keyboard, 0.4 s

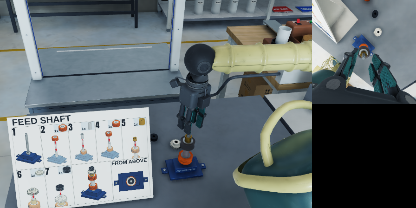R 137 627 721, 0 100 1, 78 0 62, 40. Base. Camera 850, 3 61 79, 100 -4 0

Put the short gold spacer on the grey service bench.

> f44 s1
